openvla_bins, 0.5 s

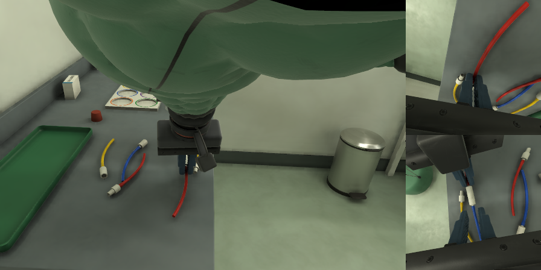R -43 -1 663, 1 99 15, -99 3 -13, 19. L -34 66 616, -9 65 76, -99 2 -13, 5. Camera 391, 4 -87 -48

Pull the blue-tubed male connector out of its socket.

128 145 135 129 129 130 45 128 128 128 128 128 128 1
